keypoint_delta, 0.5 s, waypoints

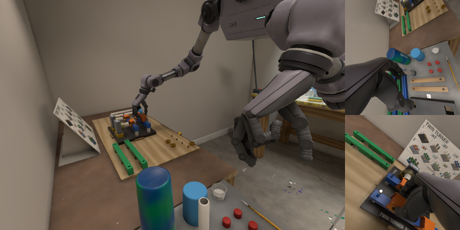R -212 335 1012, 16 98 8, -85 18 -50, 26, tips 15 25 124, 22 66 126, 5 66 125, -12 43 56, -28 40 51. L 171 168 249, 16 93 -34, 87 -30 -40, 65, tips 15 -7 125, 24 -86 125, 5 -87 125, -11 -40 66, -27 -37 60. Base. Camera 466, -2 32 95, 100 5 0

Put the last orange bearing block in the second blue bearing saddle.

R523500514457510473481495487t502528491i499485495m500488495r500500500l500500500 L500500500503499498495502502t500500500i500500500m500499500r500500499l500500500 B500500500
